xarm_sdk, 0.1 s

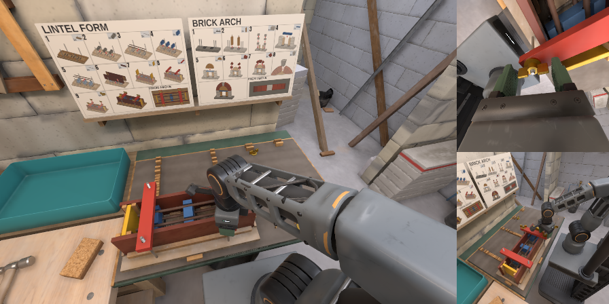R 255 98 189, 0 0 -100, 94 -34 0, 62. Base. Head -12 44. Camera 20 150 677, 70 -15 -69, -21 -98 0
arm.set_servo_cartesian([255.5, 97.8, 189.1, 180.0, 0.0, 70.1])
arm.set_gripper_position(560)
base.move(0.0, 0.0, 0.0)
head.move(-12.0, 43.9)

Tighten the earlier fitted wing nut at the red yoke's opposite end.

arm.set_servo_cartesian([261.9, 98.2, 211.7, 179.9, -0.1, 71.8])
